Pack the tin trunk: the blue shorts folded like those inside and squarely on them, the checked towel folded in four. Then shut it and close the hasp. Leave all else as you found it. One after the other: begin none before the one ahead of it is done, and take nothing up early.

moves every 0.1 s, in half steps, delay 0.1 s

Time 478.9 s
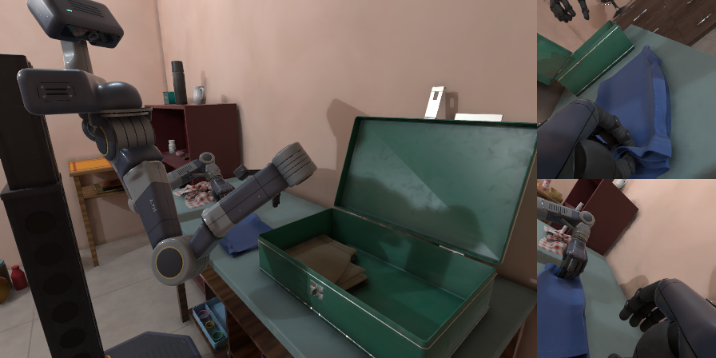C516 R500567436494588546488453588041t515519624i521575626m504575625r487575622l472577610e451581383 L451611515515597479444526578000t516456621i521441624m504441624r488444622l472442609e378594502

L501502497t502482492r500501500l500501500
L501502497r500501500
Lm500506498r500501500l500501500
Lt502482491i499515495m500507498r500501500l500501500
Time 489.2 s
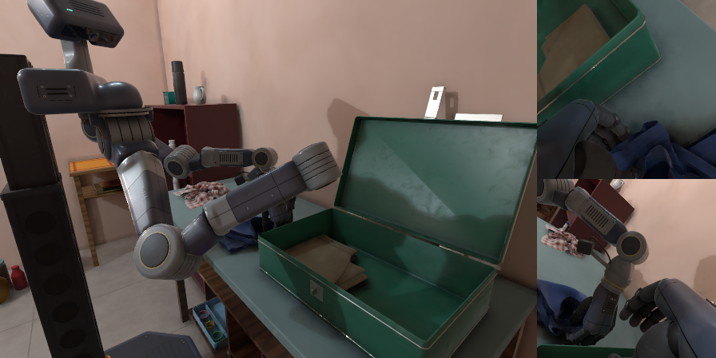C516 R509564420494588546488453588041t515519624i521575626m504575625r487575622l472577610e453568367 L496605456477593530443463573022t515472624i521434625m504434625r488434622l472432609e423552488

L503484492496500497500t500505500i500496500m500496500r500496500l500496500
L503480492493500495500t500504500i500497500m500497500r500496500l500496500
L505474491489500492500m500497500
L504468489487500491500t500503500i500498500m500498500r500497500l500498500
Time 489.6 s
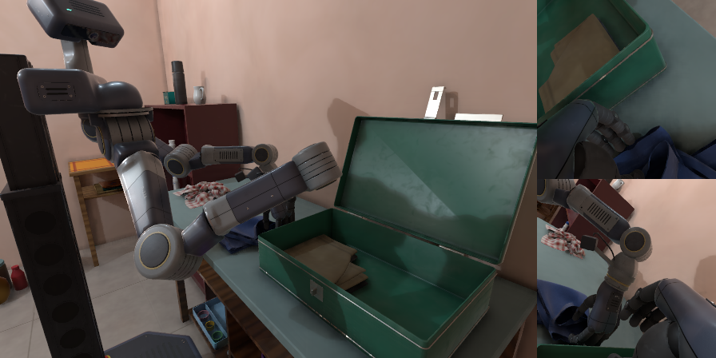C516 R509564420494588546488453588041t515519624i521575626m504575625r487575622l472577610e453568367 L498601454481595525442468575032t515476624i521430625m504430625r488429622l472427609e423553489

L503462492486500489500i500498500m500498500
L501454493486500489500t500502500i500498500m500498500r500498500l500498500
L499446498486496489500
L496438502486492489500t500503500i500497500m500497500r500497500l500497500
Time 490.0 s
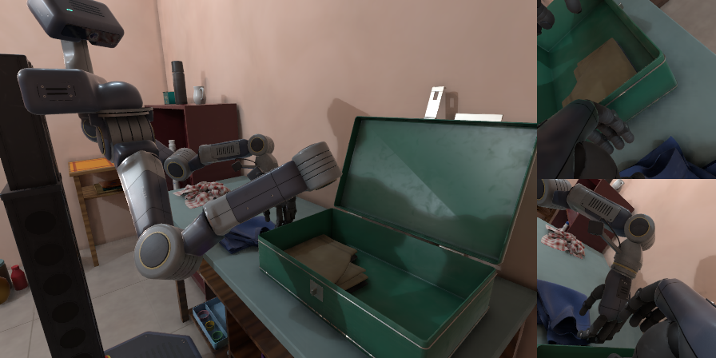C516 R509564420494588546488453588041t515519624i521575626m504575625r487575622l472577610e453568367 L499591452489598514439482577036t515479624i521428625m504427625r488426622l472425609e422556491

L489432510486490489500
L486428516488492488500
L488454512492496493500
L494484505
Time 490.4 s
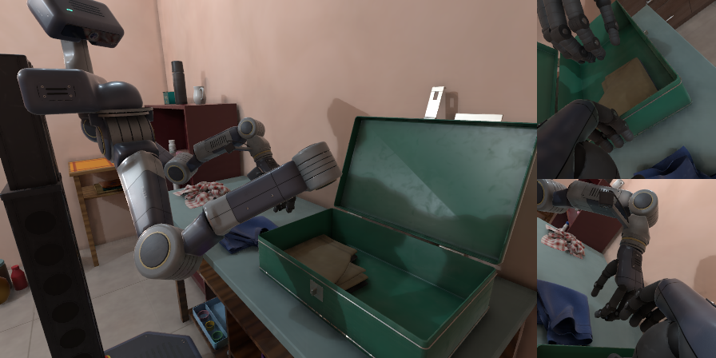C516 R508564420494588546488453588041t515519624i521575626m504575625r487575622l472577610e453568367 L498578454496600505434494575041t515481624i521425625m504425625r488424622l472423609e420560495

hold
hold
hold
hold
R496494500 L496494502
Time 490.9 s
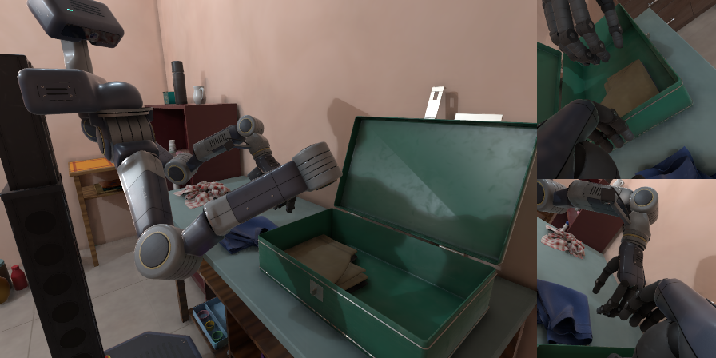C516 R509564420494588546488453588041t515519624i521575626m504575625r487575622l472577610e453568367 L498578454495600505434493575041t515481624i521425625m504425625r488424622l472423609e420560495

R496482500e502482499 L498480501e502480499
R498464501e503466501 L497464499e502462499
R498452501e503456501 L497452499e502454499
R496450500e504454500 L496450500e504454498
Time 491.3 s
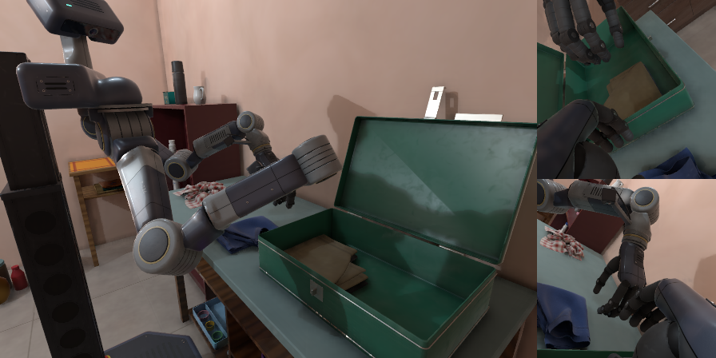C516 R509557420494588546488453588041t515519624i521575626m504575625r487575622l472577610e453562367 L498571454495600505434493575041t515481624i521425625m504425625r488424622l472423609e420554495

R496452500e502456499 L496452502e502454499
R498462501e501460502 L498462501e500458500
R498476501e497470504 L498476501e498468501
Re498486501
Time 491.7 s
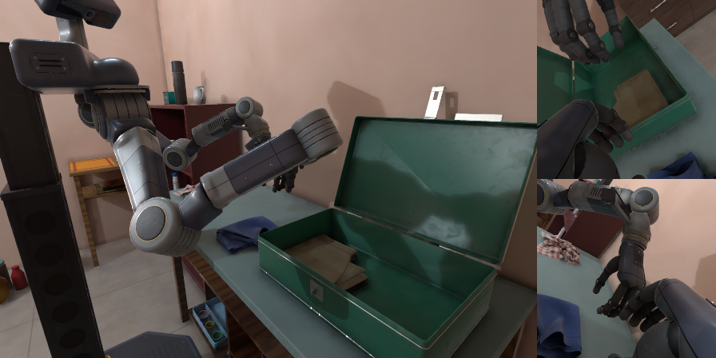C516 R509549420494588546488453588041t515519624i521575626m504575625r487575622l472577610e453553367 L498564454495600505434493575041t515481624i521425625m504425625r488424622l472423609e420545495

hold
hold
hold
hold
